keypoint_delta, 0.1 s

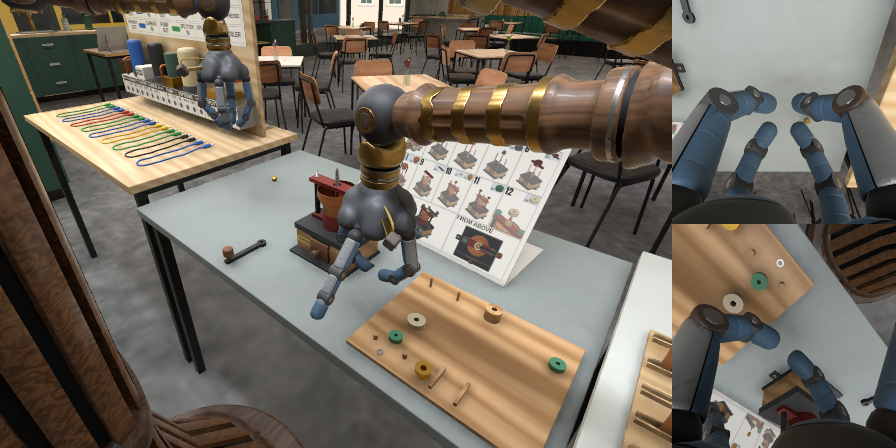R 68 423 525, 1 100 1, -76 0 65, 19, tips 0 -20 163, 146 0 158, 0 20 163, -143 0 160. L -293 293 1032, 0 100 0, -100 0 -5, 31, tips 0 25 179, 25 0 179, 0 -25 179, -25 0 178. Base. Camera 1343, 0 52 85, 100 0 0

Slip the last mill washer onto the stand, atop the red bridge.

R515530463497501505500501494t500500500i500500500m500500500r497500497 L500500500504500501495500500t500500499i500500500m500500500r500500500 B500500500
